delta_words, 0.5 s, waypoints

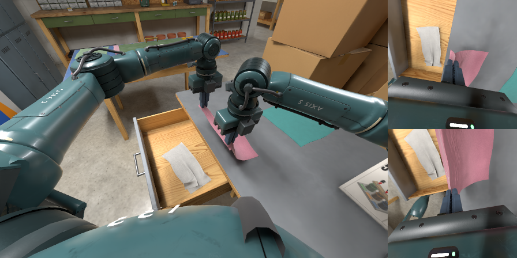R 110 347 292, -3 100 8, 92 0 39, 2. L 39 351 479, -1 100 0, 92 1 40, 2. Base. Head 18 46. Camera 1281, 0 72 70, 100 0 0

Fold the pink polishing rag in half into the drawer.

R left 50 up 33 near 15 cw 2 close 2 L left 57 up 32 near 18 cw 3 close 2 B500500500
